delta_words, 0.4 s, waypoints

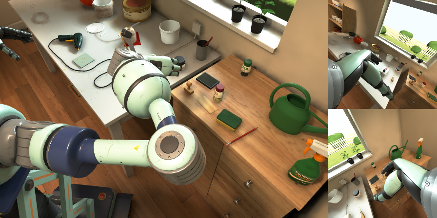R -20 555 644, 1 65 76, 99 11 -11, 71, tips 15 5 125, 21 90 126, 4 92 125, -12 92 122. L -506 516 701, 83 56 1, 0 2 -100, 96, tips 15 12 123, 21 -106 124, 4 -106 125, -13 -107 122. Camera 1708, -2 78 62, 100 3 0

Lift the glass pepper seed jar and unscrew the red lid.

R right 86 down 105 away 59 tipaway 2 cw 22 tipright 6 close 1t500499500i500499500m500497500r500498500 L right 0
